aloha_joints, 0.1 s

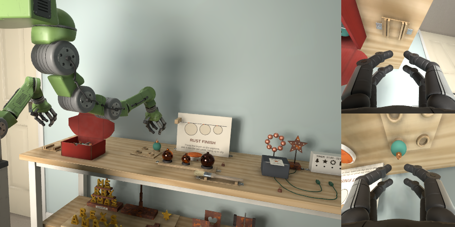R joints 12 32 28 45 154 89 64, 750 -339 138, 49 -11 -87, 20 98 0, 25, tips 19 -21 146, 18 20 147, -18 20 147, -18 -20 147. L joints 6 -12 38 104 133 126 49, 533 250 164, 49 8 -87, -17 99 0, 21, tips 18 19 147, 18 -19 146, -18 -19 147, -18 19 147. Torso joints 742. Base. Camera -642 -819 477, 95 28 -16, 29 -96 5
[0.096, -0.202, 0.668, 1.821, 2.330, 2.201, 0.854, 0.17, 0.018, 0.019, 0.147, 0.018, -0.019, 0.146, -0.018, -0.019, 0.147, -0.018, 0.019, 0.147, 0.208, 0.558, 0.494, 0.781, 2.681, 1.556, 1.110, 0.20, 0.019, -0.021, 0.146, 0.018, 0.020, 0.147, -0.018, 0.020, 0.147, -0.018, -0.020, 0.147, 0.742, 0.000, 0.000, 0.000]

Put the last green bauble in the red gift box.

[0.097, -0.201, 0.668, 1.820, 2.330, 2.200, 0.854, 0.17, 0.018, 0.019, 0.147, 0.018, -0.019, 0.146, -0.018, -0.018, 0.147, -0.018, 0.019, 0.147, 0.204, 0.595, 0.433, 0.745, 2.708, 1.480, 1.144, 0.27, 0.019, -0.026, 0.146, 0.018, 0.025, 0.147, -0.018, 0.025, 0.147, -0.018, -0.025, 0.147, 0.742, 0.000, 0.000, 0.000]
